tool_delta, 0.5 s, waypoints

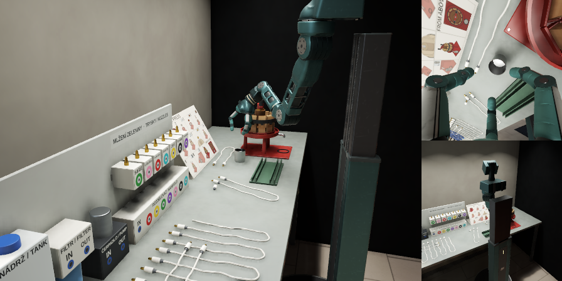R 153 472 1752, -21 97 -12, 94 16 -31, 75, tips 0 -46 153, 40 23 152, -40 23 152. Base. Camera 637, 0 29 96, 100 1 0

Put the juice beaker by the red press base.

R499515581502494519501t500500500i501500500m499500500 B500500500
